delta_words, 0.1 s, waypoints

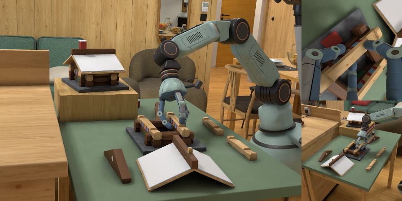R 107 367 1158, 18 81 -56, -73 -27 -63, 39, tips 0 -22 147, 31 17 147, -20 14 147. Base. Camera 426, 1 25 97, 100 -6 0

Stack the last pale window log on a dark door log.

R right 1 up 8 cw 1 open 14t500491500i504503500m493502499 B500500500
